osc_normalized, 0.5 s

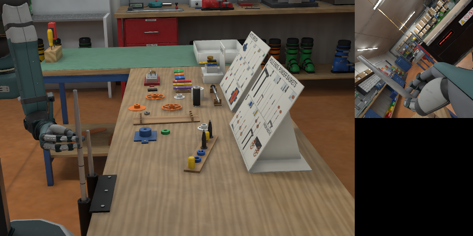R 416 -560 190, 92 -40 1, -40 -92 -3, 8, tips 15 36 124, 25 59 125, 7 59 125. Base. Camera 644 -1673 631, 2 94 -33, 100 -3 -2

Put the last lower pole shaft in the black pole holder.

[-0.002, 0.002, -0.670, 0.000, 0.000, 0.000, 1.00, 0.000, 0.000, 0.000, 0.000, 0.000, 0.000, 0.000, 0.000, 0.000, 0.000, 0.000, 0.000]
